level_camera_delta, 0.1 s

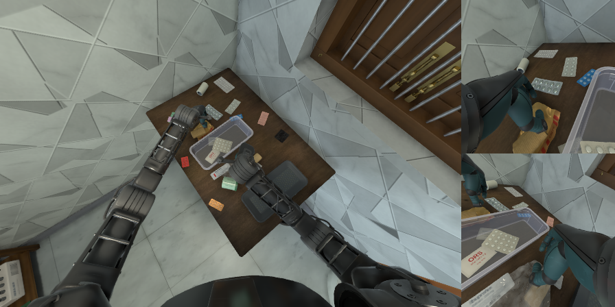R 39 671 248, -17 98 7, 43 1 90, 17, tips 16 24 105, 17 69 107, 6 44 73, -10 40 65. L -129 697 459, 19 98 0, 9 -2 -100, 18, tips 17 -23 106, 17 -70 107, 6 -43 73, -10 -40 65. Base. Head -6 69. Camera 1518, 0 93 36, 100 0 0

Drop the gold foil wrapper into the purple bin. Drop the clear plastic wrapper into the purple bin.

R501523499500500500506t500496501i499504501m500500501r500500500 L501501500500500500505t500504501i499496501m500500501r500500501 E500500
